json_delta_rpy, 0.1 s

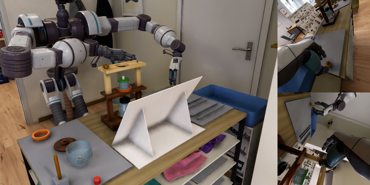R 595 134 274, 96 -9 -27, 10 99 3, 42, tips 21 27 153, 30 89 154, 6 89 154. L 566 545 65, 0 1 -100, -62 79 0, 39, tips 22 -28 153, 33 -88 154, 9 -88 154. Base. Camera 1548 -568 588, -72 58 -38, 64 77 -3

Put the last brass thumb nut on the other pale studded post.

{"right": {"position": {"x": 7.3, "y": 0.0, "z": -2.0}, "rotation": {"roll": -0.3, "pitch": -0.2, "yaw": 0.1}}}
